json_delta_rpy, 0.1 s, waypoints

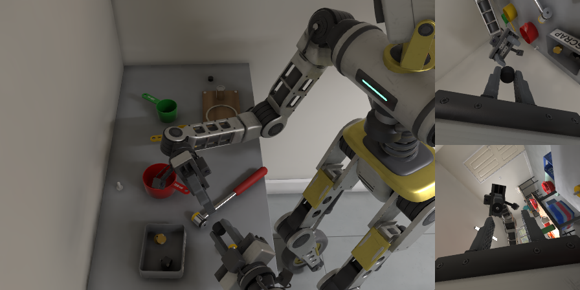R 488 -47 160, 7 100 -1, -32 1 -95, 49. L 501 42 186, -2 -98 -17, 75 10 -65, 24. Base. Camera 749 478 991, -33 -59 -73, -88 48 0

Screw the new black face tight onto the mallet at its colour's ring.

{"right": {"position": {"x": -8.6, "y": -7.5, "z": -9.3}, "rotation": {"roll": -7.7, "pitch": -5.4, "yaw": -2.2}}, "left": {"position": {"x": -0.1, "y": 0.9, "z": 0.9}, "rotation": {"roll": 1.0, "pitch": 12.4, "yaw": 3.0}, "grip": 0.00}, "base": {"forward": 0.2, "left": 0.0, "turn_left": 0.0}}
